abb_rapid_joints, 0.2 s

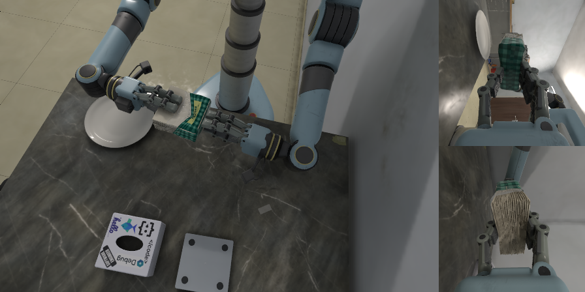R joints 23 9 66 99 -86 -5, 525 -95 894, 14 99 0, -4 1 100, 34. L joints 44 -2 32 87 -96 161, 541 -11 889, -14 -99 1, -3 2 100, 30. Torso joints 445. Camera 833 59 1400, -43 -5 -90, -22 97 5
T_ROB_R: MoveAbsJ [22.8,9.3,66.4,98.9,-85.5,-5.2], vmax, fine, tool0;
T_ROB_R: g_MoveTo 33.6;
T_ROB_L: MoveAbsJ [43.5,-2.3,31.5,87.1,-95.8,161.1], vmax, fine, tool0;
T_ROB_L: g_MoveTo 29.8;
Set_torso [444.5];

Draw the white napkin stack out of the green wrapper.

T_ROB_R: MoveAbsJ [22.8,9.4,66.4,99.0,-85.5,-5.2], vmax, fine, tool0;
T_ROB_R: g_MoveTo 26.9;
T_ROB_L: MoveAbsJ [43.7,-2.2,31.2,87.1,-96.0,160.9], vmax, fine, tool0;
T_ROB_L: g_MoveTo 40.6;
